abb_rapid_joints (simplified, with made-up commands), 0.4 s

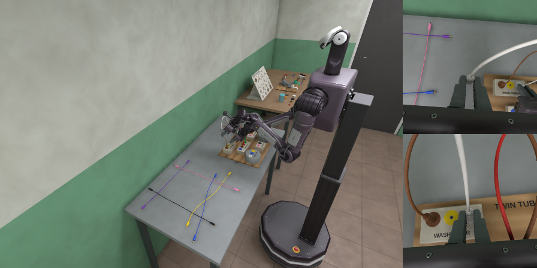R joints 25 -1 -53 57 13 -45 36, 595 40 74, 62 8 -78, 12 -99 0, 11. L joints 3 2 -12 111 42 -77 -23, 550 224 262, 57 8 -82, 13 -99 -1, 11. Torso joints 911. Base. Camera -136 1258 1095, 54 -63 -56, -78 -63 -4
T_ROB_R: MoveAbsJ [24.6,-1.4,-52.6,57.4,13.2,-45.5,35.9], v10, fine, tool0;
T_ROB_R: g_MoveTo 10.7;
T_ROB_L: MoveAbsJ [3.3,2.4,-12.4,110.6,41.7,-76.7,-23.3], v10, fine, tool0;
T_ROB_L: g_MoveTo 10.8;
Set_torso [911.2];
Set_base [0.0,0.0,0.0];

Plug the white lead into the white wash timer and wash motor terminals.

T_ROB_R: MoveAbsJ [24.8,-1.8,-51.8,56.5,11.9,-46.3,35.8], v10, fine, tool0;
T_ROB_R: g_MoveTo 5.9;
T_ROB_L: MoveAbsJ [3.5,2.4,-12.3,110.5,41.6,-76.8,-23.3], v10, fine, tool0;
T_ROB_L: g_MoveTo 5.9;
Set_torso [910.3];
